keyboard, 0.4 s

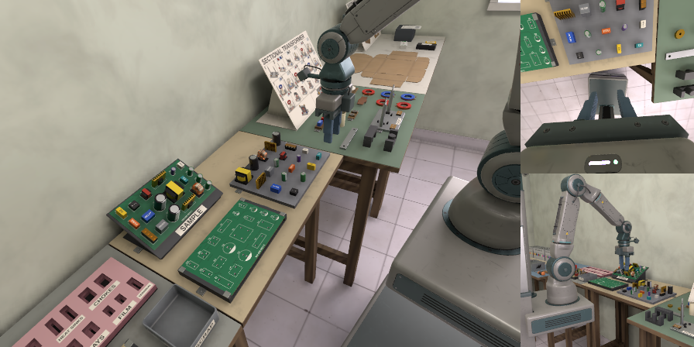R 152 407 651, 1 100 0, 57 -1 82, 36. Base. Camera 1398, -6 63 78, 100 9 0

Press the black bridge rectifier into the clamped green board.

> a81 f64 s23 q3
